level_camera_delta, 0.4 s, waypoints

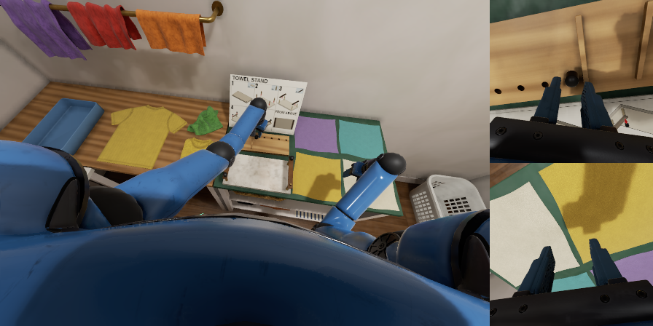R 489 697 270, 8 98 18, -92 0 40, 50. L 69 763 558, 4 100 7, -88 0 47, 30. Base. Head 8 64. Camera 824, 0 90 44, 100 0 0

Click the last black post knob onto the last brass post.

R500500500 L499523501500501500500 B500500500
